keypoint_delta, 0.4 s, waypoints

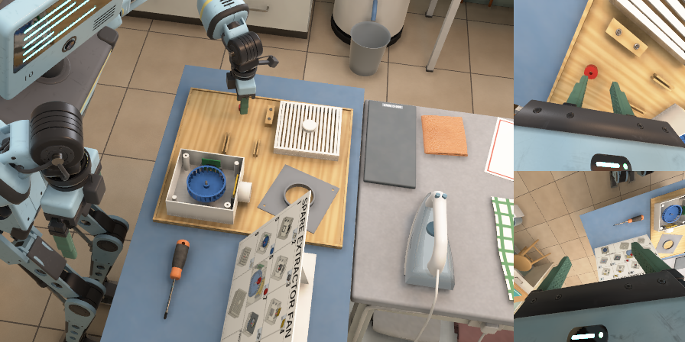R -242 904 581, 0 100 0, 21 0 98, 110. L 12 1379 1286, -1 100 0, 19 1 -98, 42. Base. Camera 1434, 3 80 60, 100 -4 0

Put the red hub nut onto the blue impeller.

R500500500 L506505518512500504490499497 B500500500
